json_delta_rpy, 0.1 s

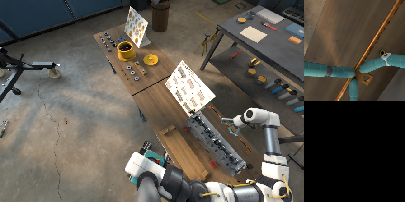R 564 -409 91, 1 0 -100, -84 55 0, 12, tips 0 -6 164, 14 7 167, -15 7 167. Base. Camera 97 18 1008, 39 21 -90, 46 -89 -1

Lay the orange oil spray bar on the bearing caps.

{"arm": {"position": {"x": -18.1, "y": 10.3, "z": 16.2}, "rotation": {"roll": -0.1, "pitch": 0.4, "yaw": 0.4}, "grip": 0.09, "thumb": {"thumb_x": 0.0, "thumb_y": -1.0, "thumb_z": 1.0}, "index": {"index_x": -1.0, "index_y": 1.1, "index_z": -1.7}, "middle": {"middle_x": 0.0, "middle_y": 1.0, "middle_z": -0.9}}}
